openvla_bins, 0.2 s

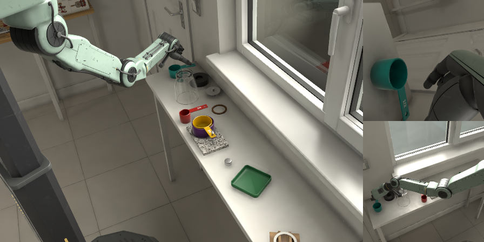R 8 -308 1901, 63 34 70, -51 -50 70, 52, tips 19 7 149, 19 104 150, 8 52 89, -14 48 79. Base. Camera 1064, -11 -77 -63

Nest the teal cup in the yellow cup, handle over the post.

113 136 141 129 129 127 119 128 124 127 128 133 127 128 128 130 128 128 130 128 128 128
